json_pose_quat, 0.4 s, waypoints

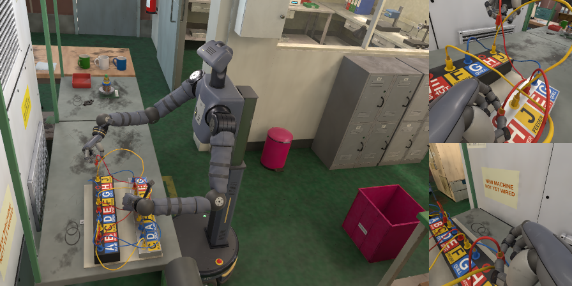R 615 105 155, -24 60 -76, 86 49 12, 2, tips 18 34 107, 19 57 108, 7 45 63, -10 43 56, -22 41 51. L 440 254 46, -35 -61 -71, -86 50 0, 2, tips 18 -34 107, 18 -57 109, 6 -45 62, -10 -44 56, -22 -42 51. Base. Camera 569 1496 1237, -29 -78 -55, -96 26 14
{"right": {"position": [0.615, 0.105, 0.155], "rotation": [0.266, -0.454, -0.821, -0.221], "gripper": 0.002, "thumb": [0.018, 0.034, 0.107], "index": [0.019, 0.057, 0.108], "middle": [0.007, 0.045, 0.063], "ring": [-0.010, 0.043, 0.056], "little": [-0.022, 0.041, 0.051]}, "left": {"position": [0.440, 0.254, 0.046], "rotation": [0.329, 0.460, -0.802, 0.191], "gripper": 0.002, "thumb": [0.018, -0.034, 0.107], "index": [0.018, -0.057, 0.109], "middle": [0.006, -0.045, 0.062], "ring": [-0.010, -0.044, 0.056], "little": [-0.022, -0.042, 0.051]}, "base": [0.000, 0.000, 0.000]}

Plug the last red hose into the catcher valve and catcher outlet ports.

{"right": {"position": [0.616, 0.106, 0.155], "gripper": 0.000, "thumb": [0.019, 0.046, 0.100], "index": [0.021, 0.045, 0.101], "little": [-0.021, 0.041, 0.051]}, "left": {"position": [0.439, 0.256, 0.042], "rotation": [0.332, 0.461, -0.801, 0.189], "gripper": 0.000, "thumb": [0.021, -0.060, 0.089], "index": [0.024, -0.033, 0.090], "middle": [0.006, -0.046, 0.062], "little": [-0.022, -0.042, 0.050]}}
